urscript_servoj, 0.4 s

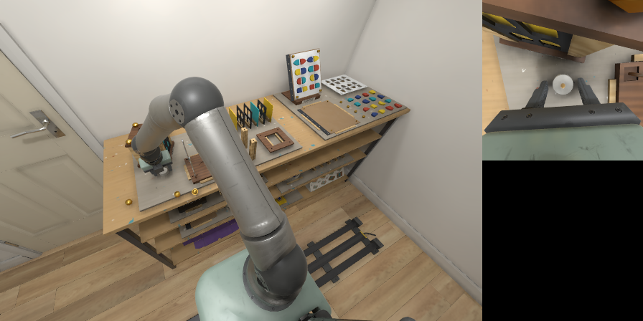R joints -10 40 19 98 -34 33 50, 592 217 33, 26 0 -97, 0 -100 0, 56. Torso joints 526. Base. Camera 2 116 674, 58 -29 -76, -44 -90 0
servoj([-0.1678, 0.7064, 0.3356, 1.7173, -0.6012, 0.5808, 0.8810])
rq_move(126)
set_torso([0.526])
set_base([0.000, 0.000, 0.0000])

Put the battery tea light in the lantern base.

servoj([-0.1683, 0.7095, 0.3331, 1.7171, -0.6024, 0.5774, 0.8816])
rq_move(177)
